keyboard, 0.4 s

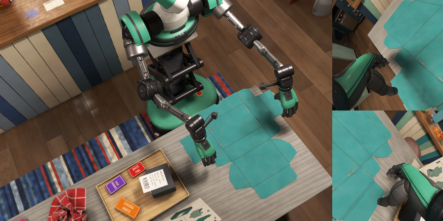R 46 1444 498, -18 98 12, 61 21 -77, 77, tips 15 1 124, 21 92 126, 4 93 125, -12 93 122, -28 96 106. L 414 1430 707, 0 97 23, -34 -21 92, 76, tips 15 -1 124, 21 -92 126, 4 -92 125, -12 -93 122, -28 -96 106. Base. Camera 2395, -8 89 44, 100 9 0

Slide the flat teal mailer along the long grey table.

R> f49 w2 x26 thumb 0 13 0 index 0 -7 0 middle 0 -6 0 ring 0 -9 0 little 1 -13 3 L> a2 f62 w1 x23 thumb 0 -13 0 index 0 7 0 middle 0 6 0 ring 0 8 0 little 1 13 3
